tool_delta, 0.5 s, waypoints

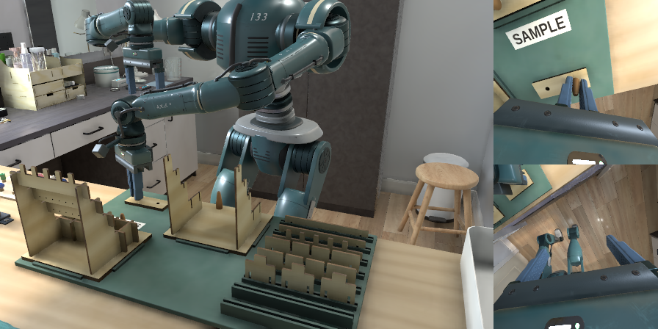R -283 246 1148, 0 100 0, -79 0 61, 110. L -276 449 928, -1 100 -2, -61 1 79, 14. Base. Camera 487, 0 38 93, 100 1 0

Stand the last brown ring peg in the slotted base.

R500500500 L497497454500500500486 B500500500
